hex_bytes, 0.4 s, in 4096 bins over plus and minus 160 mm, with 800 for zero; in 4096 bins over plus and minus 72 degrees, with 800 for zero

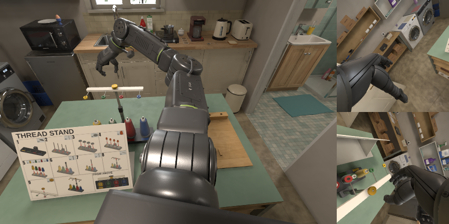R -259 341 641, -11 95 29, -93 1 -37, 36, tips 12 15 104, 20 63 105, 6 64 105, -8 34 56, -18 33 50. L -416 144 -173, 0 100 0, 99 0 -17, 81, tips 13 10 103, 18 -89 104, 3 -90 105, -11 -90 102, -24 -88 86. Base. Head -80 42. Camera 725, 0 67 74, 100 0 0

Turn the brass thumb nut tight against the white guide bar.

80B7E78107E37ED7D68DC800800800800800800800800800800800800800800800800800800800800800000800800800800800800800800800800800800800800800800800800800800
